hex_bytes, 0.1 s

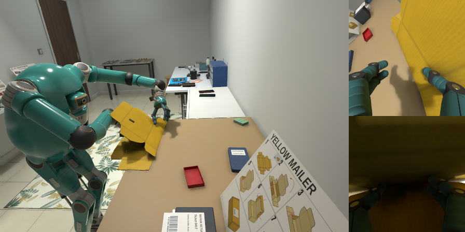R -194 536 977, 78 63 1, 4 -8 100, 88, tips 0 -53 145, 12 53 146, -12 51 147. L -118 480 1065, -2 71 -70, -76 44 47, 72, tips 0 42 145, 12 -47 147, -12 -47 147. Base. Camera 1357, -3 39 92, 100 7 0

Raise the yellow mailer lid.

8008008008008008006B68008008008008008008008008007BA8147B97FF7C589084B80076680780084F80080084F800800800800
